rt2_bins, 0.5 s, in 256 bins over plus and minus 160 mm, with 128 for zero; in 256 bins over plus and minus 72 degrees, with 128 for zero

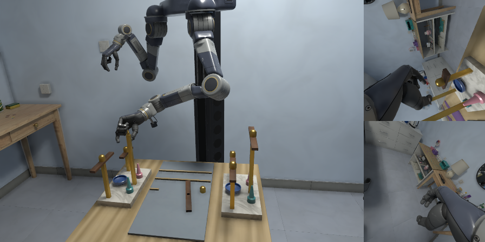R 331 -330 393, 0 0 -100, 100 0 0, 30, tips 15 24 125, 24 70 126, 7 69 125, -10 40 66, -21 39 59. L 490 207 170, 57 69 -44, -77 63 0, 19, tips 15 -23 124, 15 -70 125, 6 -43 74, -10 -40 66, -21 -39 59. Base. Camera 802 1185 605, -49 -80 -34, -84 54 -5

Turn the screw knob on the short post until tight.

0 128 128 128 128 128 128 174 128 128 128 128 128 128 128 128 128 128 128 128 128 128 128 160 159 173 128 128 164 205 128 128 128 128 128 128 128 128 128 128 128 128 128 128 128 128 128 128
